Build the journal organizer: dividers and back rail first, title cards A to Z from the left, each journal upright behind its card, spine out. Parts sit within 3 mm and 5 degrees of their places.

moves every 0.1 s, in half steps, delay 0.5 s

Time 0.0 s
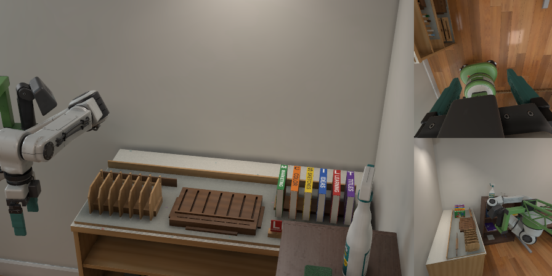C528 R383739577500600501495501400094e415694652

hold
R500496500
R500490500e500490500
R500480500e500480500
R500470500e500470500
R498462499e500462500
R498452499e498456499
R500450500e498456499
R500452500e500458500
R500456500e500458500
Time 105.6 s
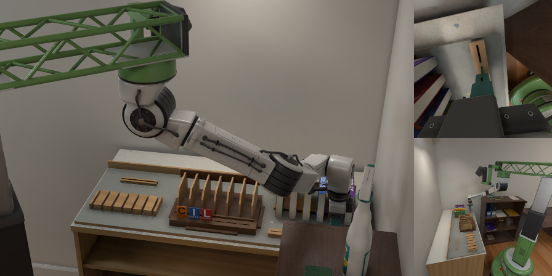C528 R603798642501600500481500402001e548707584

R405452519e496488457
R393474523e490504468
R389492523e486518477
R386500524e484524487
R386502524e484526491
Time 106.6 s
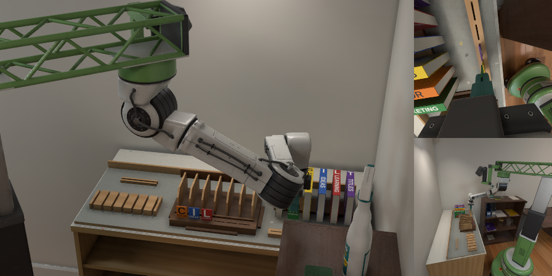C528 R565781651502600500480500402001e545707569

R386500524e485534531
R389500523e484536534
R396502522e482536538
R420518515e481532531
R450536510e482526518
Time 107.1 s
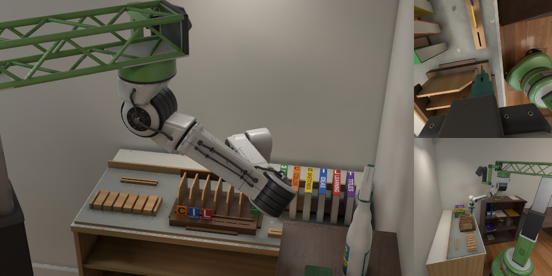C528 R536781657501600500480500402001e541715572

R479548504e484520506
R493548501e487516501
R500530500e492508499
hold
hold
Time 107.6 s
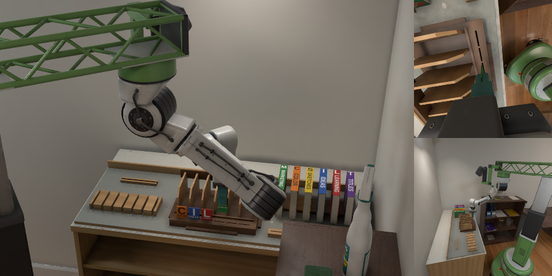C528 R513785662501600500480500402001e537723580

hold
R500508500
R500516500
R500520500500496500500
R500518500500494500500
R500512500
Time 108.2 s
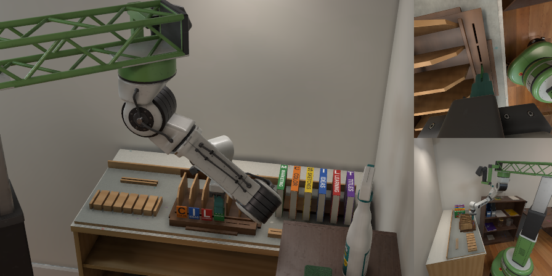C528 R512792662501600500481500402001e535725580

hold
hold
R500502500500498500515
hold
hold
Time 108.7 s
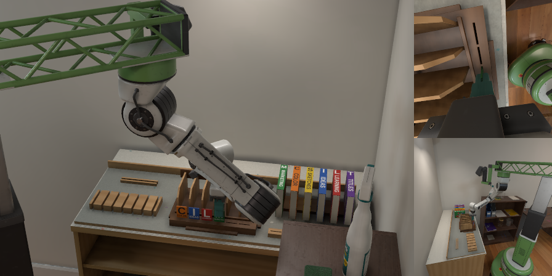C528 R512796662501600500483500401001e534726581

hold
R500498500500500500500
R500498500
hold
hold
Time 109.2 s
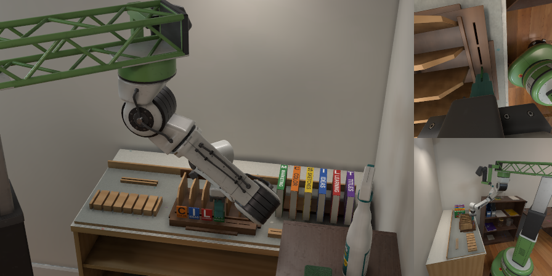C528 R512796662501600500483500401009e534726581

R500462500
R505430498e520478498
R538436492e528466485
R572464484e525464471
R593488480500502500500e519466465
R595502479e516470468
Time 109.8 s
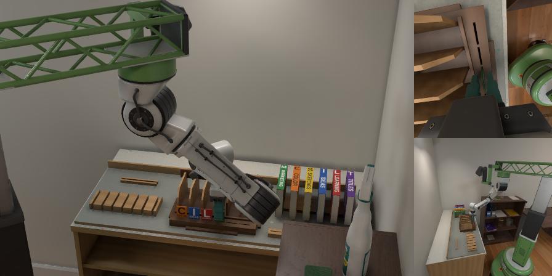C528 R512795662501600500483500401016e534726580

R597506480500502500500e514472471
R595506479e512474477
R596506477500502500500e510474480
R595508479e511476485
R597508480e511478489
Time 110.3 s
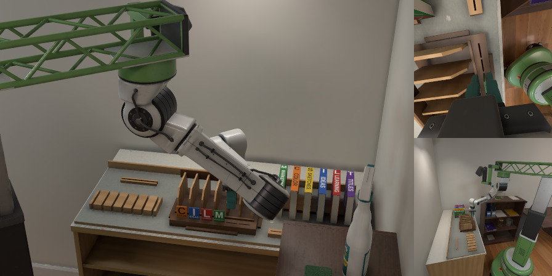C528 R527784659501600500483500402016e540717574

R595510481e510480496
R586518481500502500500e508488501
R570530483e503498508
R541546491e495512511
R514554497e490520513
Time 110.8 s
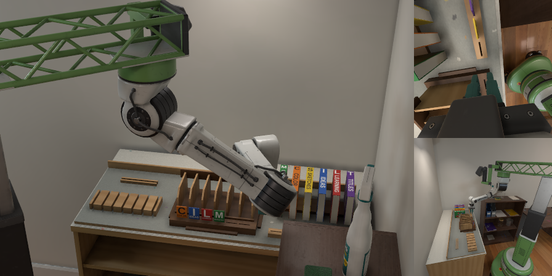C528 R550786654501600500481500402016e543712570

R500540500
hold
hold
hold
hold
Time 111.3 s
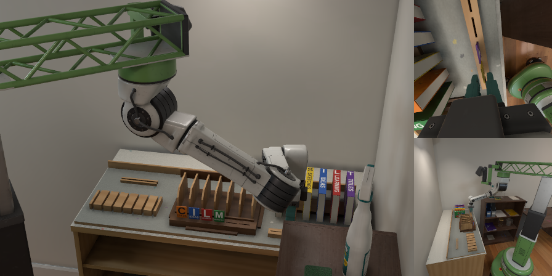C528 R569794649500600500481500402016e543711572

R500498500500500500483
hold
hold
hold
hold
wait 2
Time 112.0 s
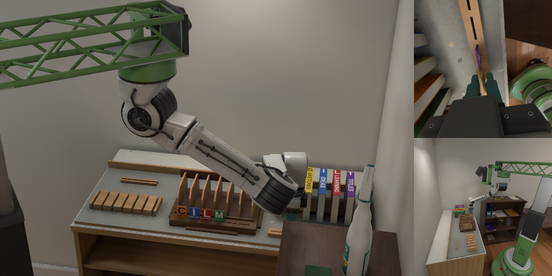C528 R569798649501600500481500402016e543712572

hold
R500482500
R494464500
R465460507
R428468516e498500490
R405474521e493508495
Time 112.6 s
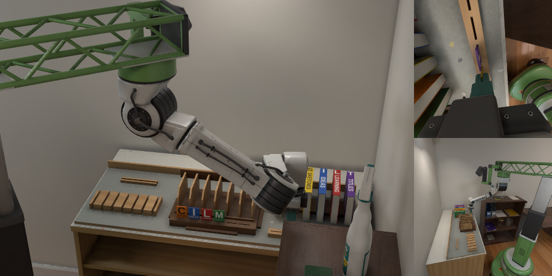C528 R569798649501600500481500402001e543712572

R398478522e491516501
R393488523e488524508
R391496524e485530515
R391500524e483532521
R398502522e483532525
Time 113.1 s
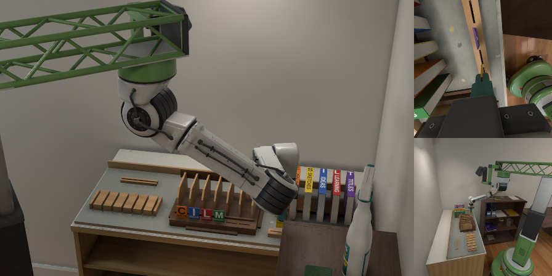C528 R560790652501600500481500402001e543711570

R419512518
R445522512
R474518506
hold
hold
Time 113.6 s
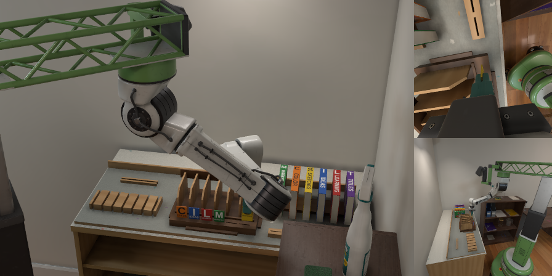C528 R532788658501600500481500402001e540717573

hold
R500506500
R500514500
R498520499500496500500
R500520500500494500500
R500512500
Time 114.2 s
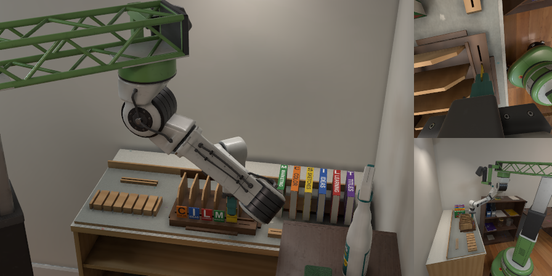C528 R522791660501600500481500402001e537723577

R500504500
hold
hold
hold
R500502500500498500515
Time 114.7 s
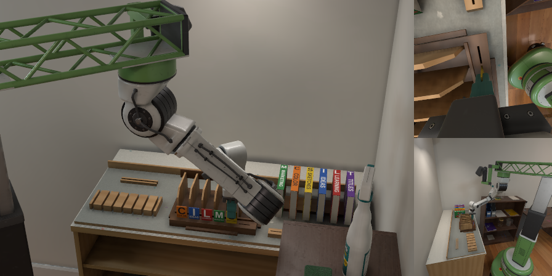C528 R522795660501600500483500401001e536724577

hold
hold
hold
hold
hold
hold
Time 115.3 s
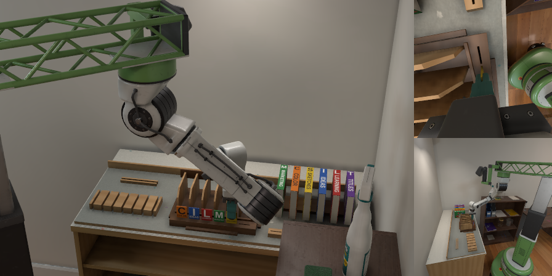C528 R522795660501600500483500401001e536724577

hold
hold
hold
R500462500e512484496
R507430499e520472493
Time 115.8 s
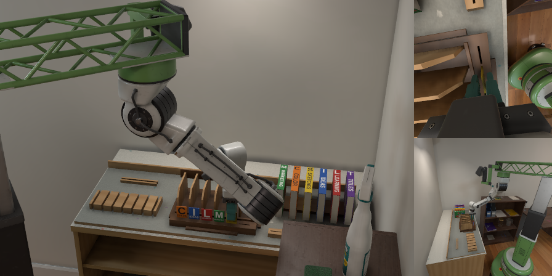C528 R522796660501600500484500401016e536724577

R538434492500502500500e524466484
R574464483e521466474
R593488480e516468472
R597500480e513470475
R598508478500502500500e512474481
